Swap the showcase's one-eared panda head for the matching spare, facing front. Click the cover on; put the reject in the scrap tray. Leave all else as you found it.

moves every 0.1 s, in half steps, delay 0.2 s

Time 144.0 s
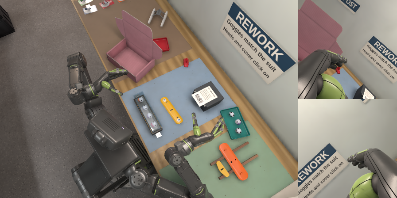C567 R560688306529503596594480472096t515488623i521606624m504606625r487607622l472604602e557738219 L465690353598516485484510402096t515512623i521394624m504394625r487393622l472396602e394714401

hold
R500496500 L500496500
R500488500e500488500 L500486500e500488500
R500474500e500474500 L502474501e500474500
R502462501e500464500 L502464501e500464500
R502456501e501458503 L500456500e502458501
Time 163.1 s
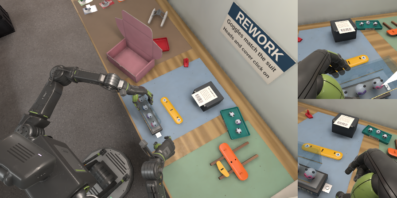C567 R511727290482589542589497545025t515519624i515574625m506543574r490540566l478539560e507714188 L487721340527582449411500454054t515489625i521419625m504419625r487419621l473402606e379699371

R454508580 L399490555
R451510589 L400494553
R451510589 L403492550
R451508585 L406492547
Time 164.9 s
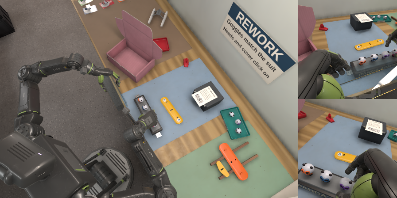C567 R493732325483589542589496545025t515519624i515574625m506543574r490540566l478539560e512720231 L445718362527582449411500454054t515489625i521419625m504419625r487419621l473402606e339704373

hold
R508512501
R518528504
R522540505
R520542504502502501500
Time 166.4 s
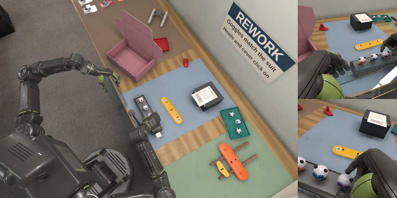C567 R497744327483589542589497545019t515523624i515571626m506543574r490540566l478539560e511727228 L445718362527582449411500454054t515489625i521419625m504419625r487419621l473402606e339704373

Rt500504500i500495500
Rt500504500i500499500
Ri500495499
Rt501510497i502487496m500500498r500500498l501500498
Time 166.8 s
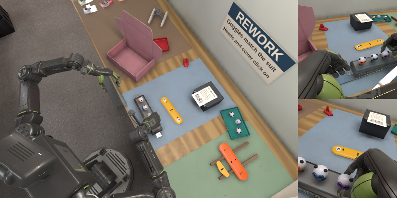C567 R497744327483589542589497545014t515527625i515568626m506543574r490540566l478539560e511727228 L445718362527582449411500454054t515489625i521419625m504419625r487419621l473402606e339704373

Rt502518494i503479493m500500497r500500497
Rt502520493i504477492m500500497l501500497
Ri503478493m500500497r500500497
Rt501513496i502485496m500500497r500500497l501500498
Rm500500497r500500497l500500498
Rt501510498i501487497m500500497r500500497l500500498 Lt502457487i498525495m502514497r501506500
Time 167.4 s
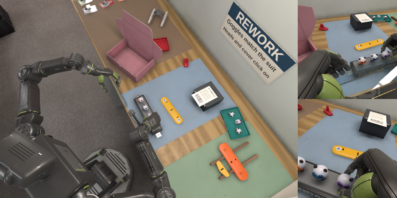C567 R498744327482589542589497545012t515528624i516567625m506543570r490540562l479539556e511727228 L446718362527582449411500454054t515489625i521419625m504419625r487419621l473402606e339704373

Rt500507499i500489498m500500497l500500498
R499496497m500500497r500501497l500501498
R499488497t501509498i502488497m500500497l500501498
R499480497t501512497i502486496l500501498
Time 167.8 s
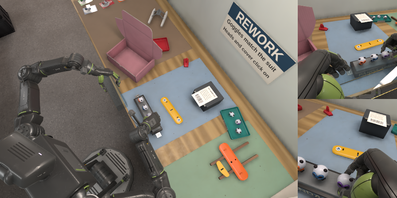C567 R498744327483589542589496545013t515527624i515567626m506543566r490540559l479540554e511727228 L446718362527582449411500454054t515488625i520419625m504419625r488419622l473402606e339704373

R499470497t502514496i502484495m500501498r499501499
R499464496t503517495i503482494l500501499
R497468495t503519495i503481494m500501499r500501499
R499478497t501513497i502488497r500501499
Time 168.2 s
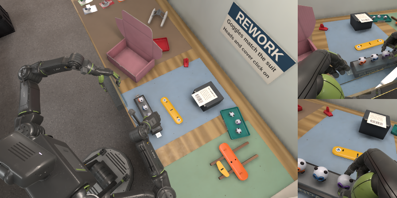C567 R498740327482589542589496545013t515527624i515566625m506544563r490542557l478541552e511725229 L446718363527582449411500454054t515488625i520419625m504419625r488419622l473402606e339704373

Rt501509498i501491498r500501499
R501496498
hold
hold
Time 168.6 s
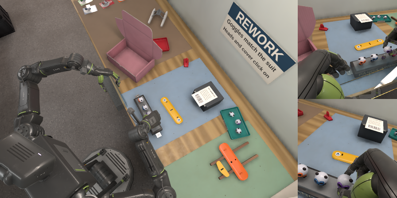C567 R497737327482589542589497545014t515527624i515567626m506545563r490543556l478542551e511724229 L445718363527582449411500454054t515488625i520419625m504419625r488419622l473402606e339704373

R501482498
R509466499502500501500e504478501
R536462499
R566466497502502501500
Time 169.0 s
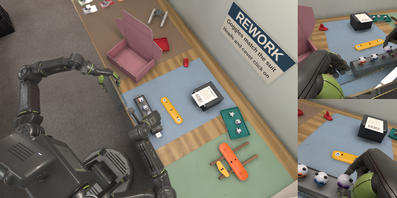C567 R498734327482589542589497545014t515527624i515567626m506545563r490543556l478542551e512722230 L445718362527582449411500454054t515488625i520419625m504419625r488419622l473402606e339704373

R587480498t500508498i501491498
R600492498504500501500
R602500498
R602500498504502501500t501509498
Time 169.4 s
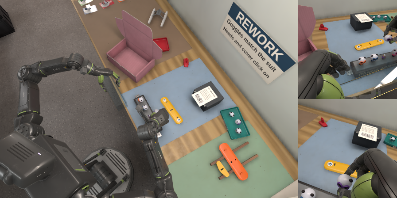C567 R516729327481588544589497545014t515527624i515567626m506545563r490543556l478542551e513719225 L445718362527582449411500454054t515488625i520419625m504419625r488419622l473402606e339704373

R601500500t501511497i502489497
R601500500t501509498i502491498
R599500499504500499500t501511497i502489497
R599500499t501513497i502487496
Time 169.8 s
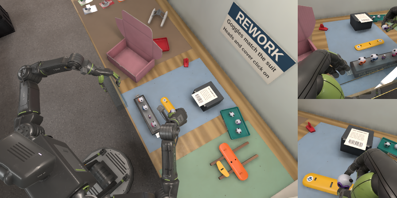C567 R535729327481587545590497544014t515527624i515567626m506545563r490543556l478542551e513719225 L446718362527582449411500454054t515488625i520419625m504419625r488419622l473402606e339704373

R595500500502502501500t501515496i502485495
R587498499502502501500t501517495i502484495
R565496501503502499500t501518495i502482495
R540498501
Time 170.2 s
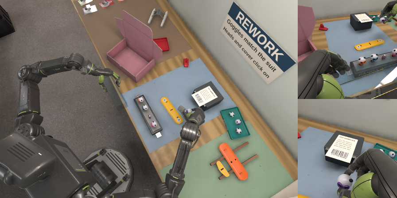C567 R559730327480586547590497544014t515527624i515566625m506545563r490543556l478542551e512717231 L446718362527582449411500454054t515488625i520419625m504419625r488419622l473402606e339704373

R517496499
R503496499t501512497i502487497 Lt501458487i500525495m500514497r500506499
Rt501508498i502492498
hold
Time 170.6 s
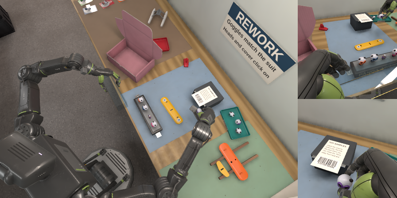C567 R565730328480586547590497544013t515527624i515566625m506545563r490543556l478542551e512716234 L446718362527582449411500454054t515488625i520419625m504419625r488419622l473402606e339704373

hold
hold
B501499503
B505495511
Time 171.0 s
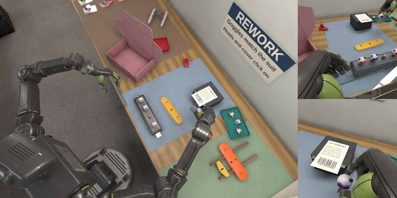C567 R565730328481586547590496543014t515527624i516567626m506545563r490543556l478542551e512716234 L446718362527582449411500454054t515489624i521419625m504419625r487419622l473402606e339704373

B511490524
B518485536
B524481547
R504502499 B529477557
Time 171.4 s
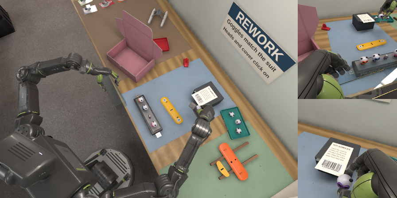C567 R564729339478586546587496549014t515527624i516567626m506545563r490543556l478542551e518716243 L443717366530582451415501448054t515489624i521419625m504419625r487419622l473402606e337704370

B532475565
B535473571
B537471575
B538470577
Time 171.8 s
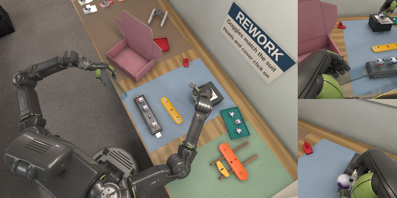C567 R563730369470586542578497562014t515527624i516567626m506545563r490543556l478542551e534716270 L439718376538582456424500435054t515489624i521419625m504419625r487419622l473402606e332704361

B538471576
B537471575
B534473570
B532475564
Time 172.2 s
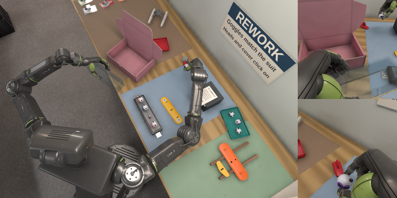C567 R550730414461586533559497580014t515527624i516567626m506545563r490543556l478542551e546716306 L428718389548582467443500418054t515489624i521419625m504419625r487419622l473402606e329704348

B527479554
B521483544
B516487534
Lt503457488 B510491522
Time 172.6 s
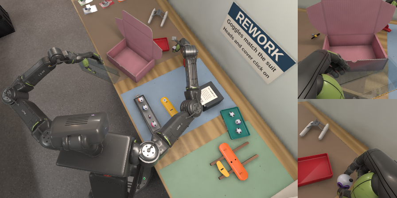C567 R535730442456586525545497589014t515527624i516567626m506545563r490543556l478542551e550716335 L419718397552582476458500409054t515489624i521419625m504419625r487419622l473402606e328704339

B505496510
hold
hold
hold
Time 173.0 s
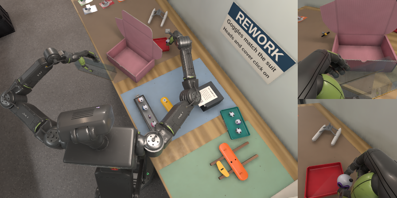C567 R530730448455586524541497591014t515527624i516567626m506545563r490543556l478542551e550716342 L416718398553582478462500408054t515489624i521419625m504419625r487419622l473402606e327704337

hold
hold
hold
hold
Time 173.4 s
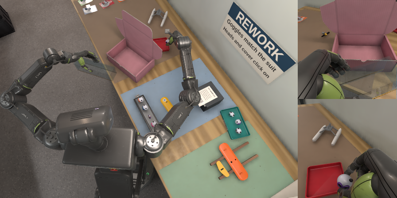C567 R530730448455586524541496591014t515527624i516567626m506545563r490543556l478542551e550716342 L416718398553582478462500408054t515489624i521419625m504419625r487419622l473402606e328704337

Rt502508499i500492498
hold
R499498497
R493510508
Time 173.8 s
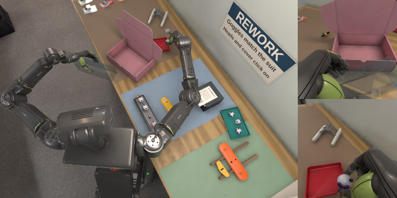C567 R530730448455586524541496591014t516526624i515567626m506545563r490543556l478542551e550716342 L416718398553582478462500408054t515489624i521419625m504419625r487419622l473402606e328704337

R484524522
R470544539
R461558552
R463564549t500509498i502491498
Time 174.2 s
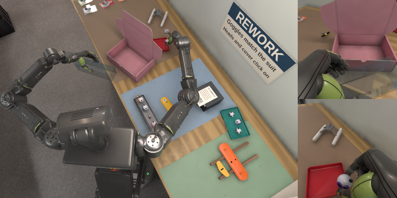C567 R528734451455586524541497591014t516526625i515567625m506545563r490543556l478542551e544717345 L416718398553582478462500408054t515489624i521419625m504419625r487419622l473402606e328704337

R473560535501500498500t500511497i502489497
R485554518t500513496i502487496
R494550506t500511497i501489497
R500544500t500508498i501492498
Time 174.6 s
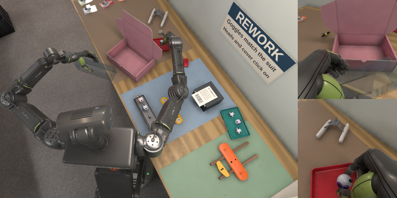C567 R521748461455586523541497591014t516527624i515566625m506545563r490543556l478542551e533719352 L416718398553582478462500408054t515489624i521419625m504419625r487419622l473402606e328704337

R501538496
R499522496
hold
Rt499510498i501490498
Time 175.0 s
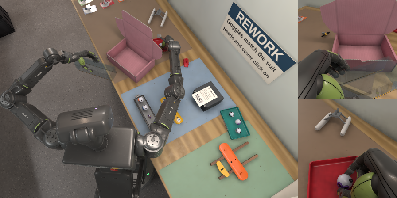C567 R520757462455586524541496591014t516527624i515567625m506545563r490543556l478542551e531722352 L416718398553582478462500408054t515489624i521419625m504419625r487419622l473402606e328704337

Rt500512497i502488497
Rt500510498i502489498
R501500496t500504499i501496499
R499496496t500499500i500501500
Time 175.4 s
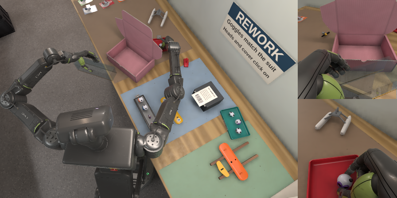C567 R520757462455586524541496591014t516527624i515567625m506545563r490543556l478542551e531722352 L416718398554582478462500408054t515489624i521419625m504419625r487419622l473402606e328704337

R499494496t500497500i500503500
R501494496t500495500i500505500
R501492496t500492500i500508499m500499505r500498503l500499501
Rt499494500i499505500m500499506r500498506l501498505
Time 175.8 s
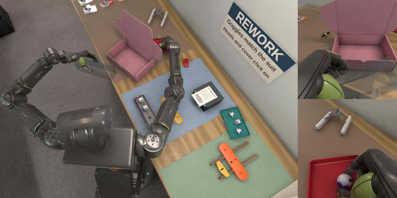C567 R520757462455586523541497591017t516525624i515569626m506545563r490543556l478542551e531722352 L416718398553582478462500408054t515489624i521419625m504419625r487419622l473402606e328704337

Rt499497500i500503500m500500507r500498506l500499504
Rm500500506r500500503l500499503
Rm500500505r500500502l500500502
Rr500500502
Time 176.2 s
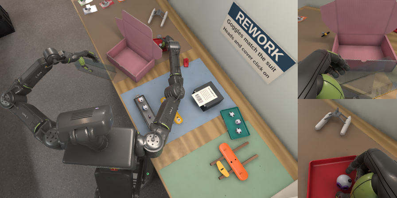C567 R520756462455586523541496591026t515518624i515576625m506544571r490540562l478540555e531722352 L416718398553582478462500408054t515489624i521419625m504419625r487419622l473402606e328704337

Rm500500502r500500502l501500502
Rr500500502
Rr500500502l500500502
R500496494
Rr500500501l500500501
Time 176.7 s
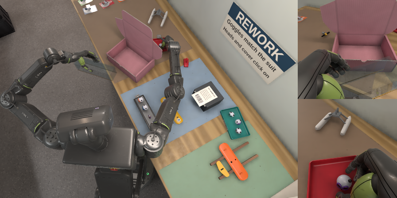C567 R520756462455586524541496591026t515518624i515576625m506544574r490540565l479540558e531722352 L416718398553582478462500408054t515489624i521419625m504419625r487419622l473402606e328704337

hold
hold
R499482496
R500462494
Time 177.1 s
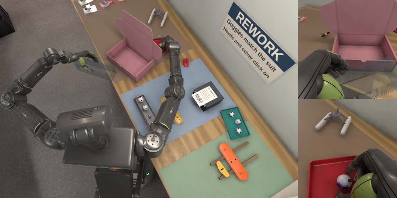C567 R520756462455586524541496591026t515518624i515576625m506544574r490540566l478540559e532722352 L416718398553582478462500408054t515489624i521419625m504419625r487419622l473402606e328704337

R505434491
R514418484500498500500i500499500
R531426464499488497500t500505499i500495499m500500499r500500499 Lt504457488
R549446442499478496500t499500500i500499500m499500500r500500501e558484471
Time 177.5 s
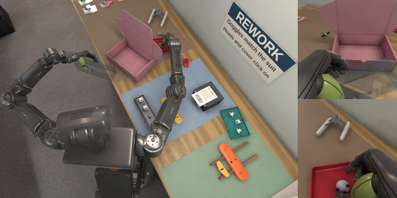C567 R522742460455586523539496592026t515518624i515575625m506544574r490540566l478540559e534718351 L416718398554582478462500408054t515489624i521419625m504419625r487419622l473402606e328704337

R563466430499472496500t500505500i500495500m500500499r500500499
R567478425499468496500t500499501i500501501m500500501r500500501
R568484423499466496500i500501500
R568486423498464493500m500500501
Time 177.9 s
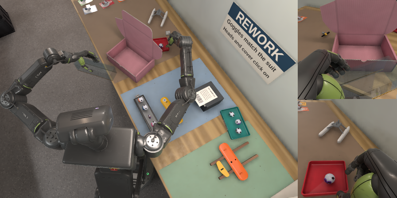C567 R533735447455588515522495597021t515522624i515572626m506543574r490540566l478540559e548716343 L416718398554582478462500408054t516489624i521419625m504419625r487420621l473402606e328704337

R565484425498466493500
R565482425500466494500t500499500
R565484425500466494500
R565484425497466495500
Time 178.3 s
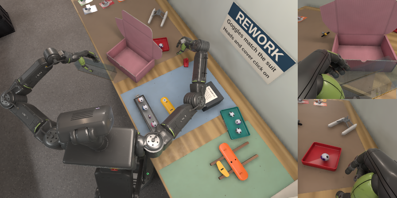C567 R548732431457590503496495600024t515520625i515574625m506543575r490540566l478540559e557716335 L416718398553582478462500408054t516489624i521419625m504419625r487420621l473402606e328704337

R562482428497468495500
R556484434500470494500
R540488450499478496500
R524492466499486497500
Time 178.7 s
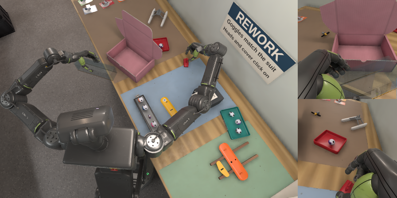C567 R562729415462592493473496596024t515519625i515574625m506543575r490540567l478540559e561712331 L416718398553582478462500408054t516489624i521419625m504419625r487420621l473402606e328704337

R510494482 Lt502457488
R503496492
hold
L499498497
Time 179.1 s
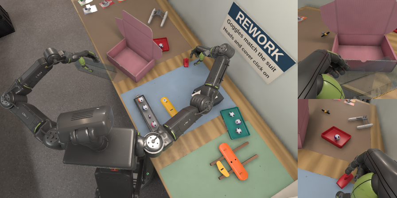C567 R565729411463593491467496594024t515519625i515574625m506543575r490540567l478540559e562710330 L416718398553582478462500408054t516489624i521419625m504419625r487420621l473402606e328704337

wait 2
R496498499
hold
R496498499
hold
Lt501457488
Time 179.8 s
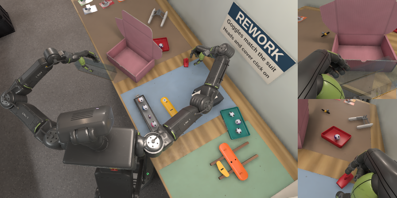C567 R565729411463593491467496594024t515519625i515574625m506543575r490540567l478540559e561710331 L416718398553582478462500408054t516489624i521419625m504419625r487420621l473402606e328704337

hold
B497498497
B490492488
B479483476
B469475464
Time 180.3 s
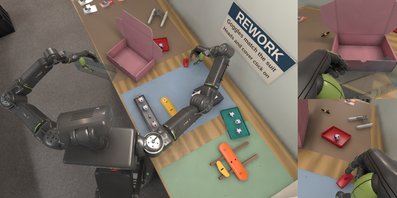C567 R566729410463593491467497594024t515519625i515574625m506543575r490540567l478540559e563710327 L417718398553582478461500408054t515489624i521419625m504419625r487420621l473402606e330704337

R511498485502500501500 B460469455
R509498486 B455465449
B451462445
B452463445
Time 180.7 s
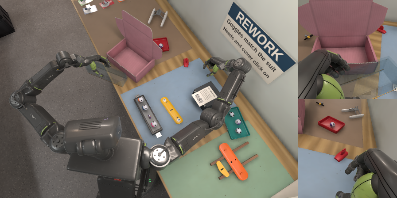C567 R591729379463593495478497597024t515519625i515574625m506543575r490540567l478540559e580710294 L442718384550582472451500413054t515489624i521419625m504419625r487420621l473402606e349704333

B455466449
B461471456
B470477465
B480484476
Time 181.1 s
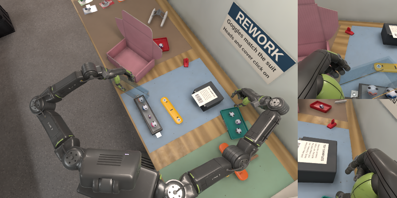C567 R620729332462593501494496600024t515519625i515574625m506543575r490540567l478540559e594710253 L473717360545582464438500422054t515489624i521419625m504419625r487420621l473402606e372704327

B491492489
hold
hold
hold
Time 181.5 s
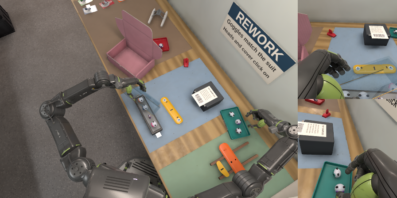C567 R627729314463593504500496600024t515519625i515574625m506543575r490540567l478540559e597710241 L483718351543582462433500426054t515489624i521419625m504419625r487420621l473402606e379704324

hold
hold
hold
hold
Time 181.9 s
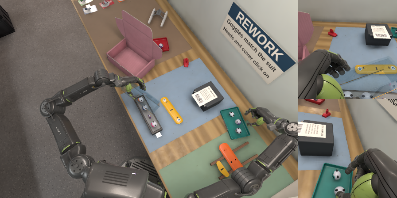C567 R627729316463593503500497600024t515519625i515574625m506543575r490540567l478540559e597710240 L482718352543582461433500426054t515489624i521419625m504419625r487420621l473402606e379704324

hold
hold
R496512499
R496530499
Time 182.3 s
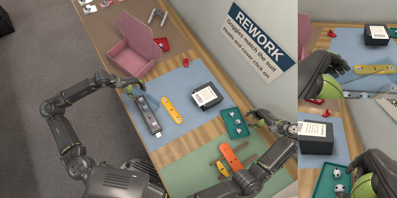C567 R627729315463593503500496600024t515519625i515574625m506543575r490540567l478540559e597710241 L483718352543582462433500426054t515489624i521419625m504419625r487420621l473402606e379704324

R498554499
R497566501502500501500
R497556501
R497536501
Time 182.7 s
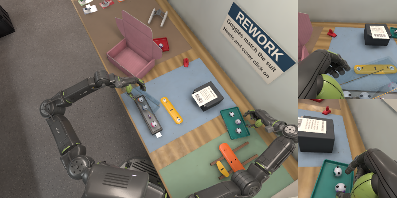C567 R627738315463593503500496600024t515519625i515574625m506543575r490540567l478540559e597716239 L482718352543582462433500426054t515489624i521419625m504419625r487420621l473402606e379704324

R498516499
R496504499
hold
hold
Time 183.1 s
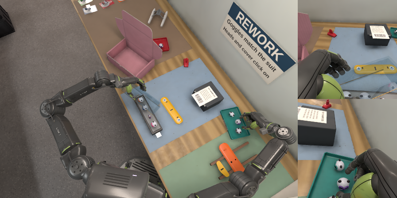C567 R627745316462593504500496600024t515519625i515574625m506543575r490540567l478540559e597719238 L483718352543582462433500426054t515489624i521419625m504419625r487420621l473402606e379704324

hold
hold
R498508506500496500500
R498518512500492500500
R498528518500490500500
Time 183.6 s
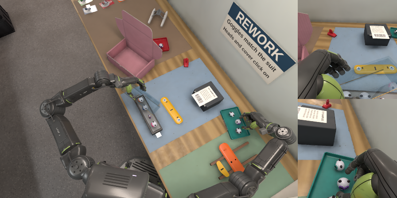C567 R628746316462593504499496600024t515519625i515574625m506543575r490540567l478540559e596718240 L483718352543582462433500426054t515489624i521419625m504419625r487420621l473402606e379704324

R501532517500490500500
R499530510
R496522501
R497512495
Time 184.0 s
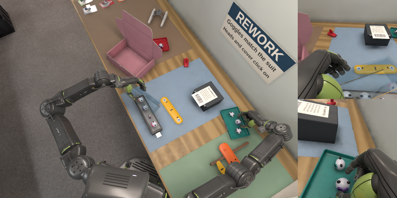C567 R628753320462592501492496600024t515519625i515574625m506543575r490540567l478540559e592715250 L483718352543582462433500426054t515489624i521419625m504419625r487420621l473402606e379704324

R497502495
hold
hold
Rt500506500i499495500 L498498499
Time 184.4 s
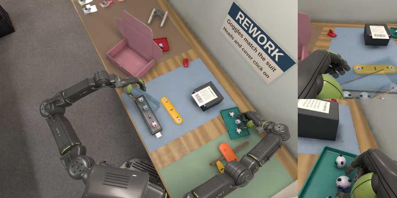C567 R628755320462592501493496600024t515519625i515574625m506543575r490540567l478540559e592716250 L483718352543582462433500426054t515489624i521419625m504419625r487420621l473402606e379704324

hold
Rt500506500i500495500
Rt500505500i500495500
Rt500505500i500495500
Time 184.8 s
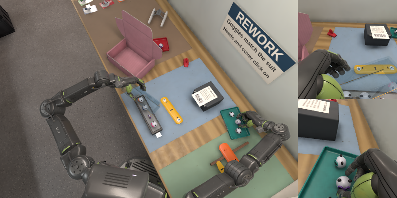C567 R628755320462592501493496600016t515526625i515569625m506543574r490540567l478540559e592716250 L483718352543582462433500426054t515489624i521419625m504419625r487420621l473402606e379704324

Rt500505500i500495500
Rt500506498i501493498m500500499r500500499
Rt501513496i502487496m500500497r500500497l501500498
Rt502519494i503482494
Rm500500497r500500497l501500497
